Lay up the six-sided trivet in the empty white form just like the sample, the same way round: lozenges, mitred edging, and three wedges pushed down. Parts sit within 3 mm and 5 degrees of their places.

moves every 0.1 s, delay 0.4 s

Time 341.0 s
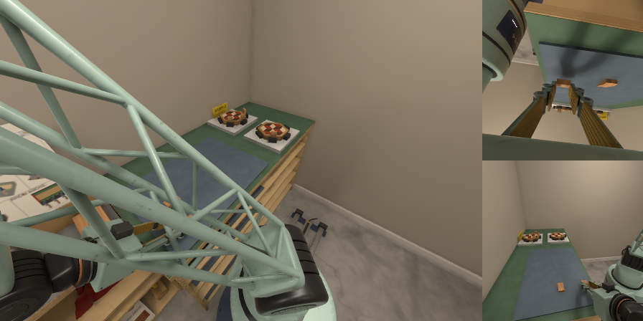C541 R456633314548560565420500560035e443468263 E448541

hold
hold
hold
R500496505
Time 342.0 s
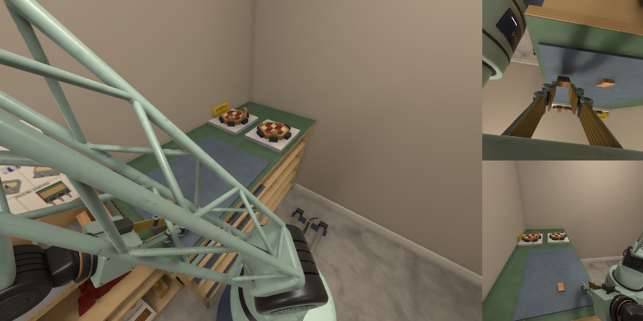C541 R456631317548561563420501560034e447465268 E448541

R511490545500500504500
R513492544500500505500
R514494542500500505500
R515494541500500505500
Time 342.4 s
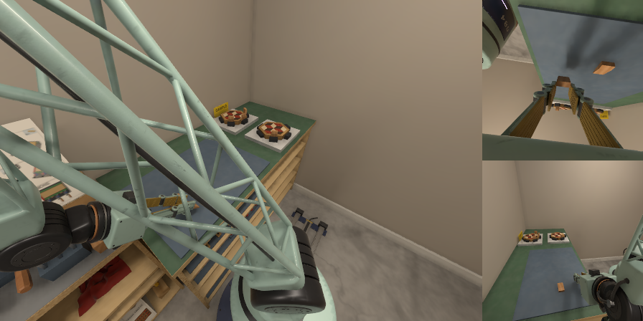C541 R458625336549562561421501562034e458460282 E448541

R515495540500500505500
R515495540500501505500
R516496540500501505500
R516497539500501505500
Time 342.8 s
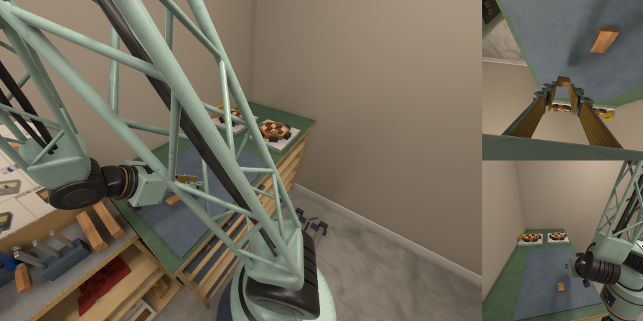C541 R464622355546568557423498564034e471455294 E448541

R516497539500501505500
R516496540499501505500
R516496541499502505500
R517496542499502505500
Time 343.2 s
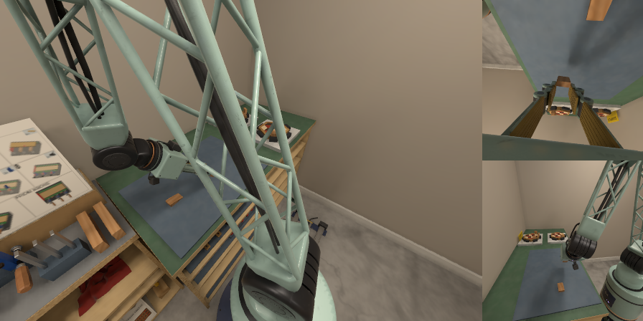C541 R471620373542574553426495567034e483452303 E448541

R518497543499502504500
R520497543499502504500
R520497543499502504500
R522496543499502505500
